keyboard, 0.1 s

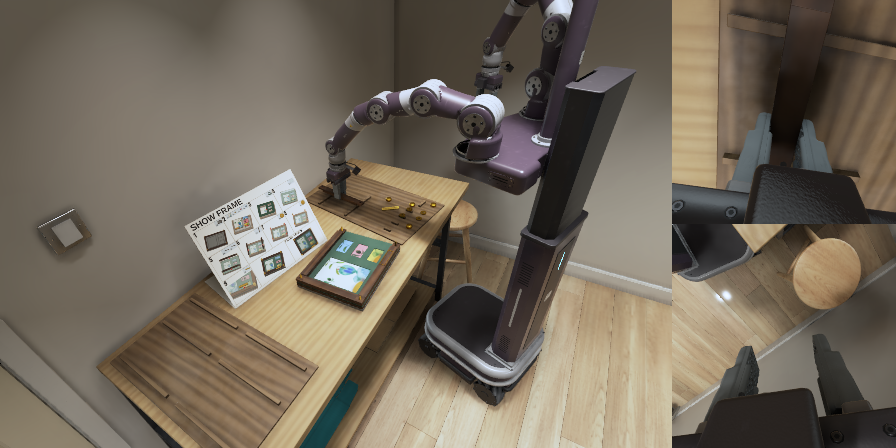R 560 553 1470, -1 100 0, -49 -1 87, 50. L -57 812 1290, -1 100 0, 68 0 74, 24. Base. Camera 870, -6 60 80, 100 9 0

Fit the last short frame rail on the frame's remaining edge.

L> d13 r10 s10 q1 x8
